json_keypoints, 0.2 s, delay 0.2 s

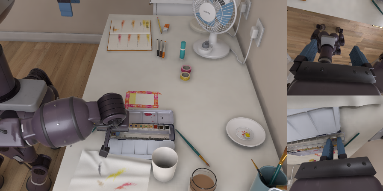R 635 -365 779, -9 39 -91, -100 -7 6, 15. L 458 -42 1045, 0 0 -100, 0 -100 0, 94. Camera 767 -985 1485, -4 74 -67, 100 6 0
{"right": {"points": [645.0, -412.8, 888.3, 651.7, -364.3, 777.4, 617.3, -366.7, 779.7]}, "left": {"points": [457.7, -41.7, 1164.5, 457.6, -98.8, 1044.6, 457.6, 15.2, 1044.5]}}

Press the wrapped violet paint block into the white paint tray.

{"right": {"points": [652.7, -411.5, 887.1, 654.1, -363.3, 776.8, 634.2, -364.4, 777.8]}, "left": {"points": [457.8, -41.8, 1165.0, 457.8, -98.9, 1045.0, 457.7, 15.1, 1045.0]}}
